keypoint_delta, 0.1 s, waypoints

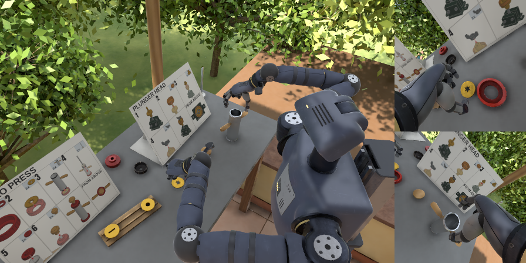R 202 843 1021, 0 100 0, -94 0 34, 75, tips 15 2 124, 24 92 126, 6 92 125, -10 41 66, -21 39 60. L -42 989 738, 0 100 6, 86 3 -51, 40, tips 15 -9 116, 15 -85 117, 6 -44 74, -10 -40 66, -21 -39 59. Base. Camera 1858, 2 70 71, 100 -3 0

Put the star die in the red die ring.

R500499499495501502504501498m500499500r500499501l501500500 L499500507490500491500501490t500500500i500500500m500500500r500500500l499500499 B501500500
